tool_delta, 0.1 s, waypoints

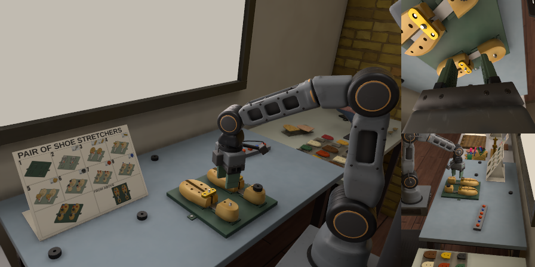R 106 491 812, 1 100 1, 36 0 -93, 49. Base. Camera 600, 2 40 92, 100 -5 0

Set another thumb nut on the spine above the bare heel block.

R421489501500499425500 B500500500
